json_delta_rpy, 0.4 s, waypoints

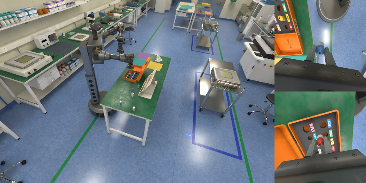R 508 -88 129, 0 0 -100, -88 48 0, 23. L 380 200 242, 0 0 -100, -70 71 0, 29. Base. Camera 287 -1807 1377, 15 71 -69, 99 -15 5

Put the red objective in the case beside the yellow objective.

{"right": {"position": {"x": 37.0, "y": 112.4, "z": -15.4}, "rotation": {"roll": 0.0, "pitch": -0.4, "yaw": 0.0}, "grip": 0.18}, "left": {"position": {"x": -0.3, "y": 0.1, "z": 0.6}, "grip": 0.24}}
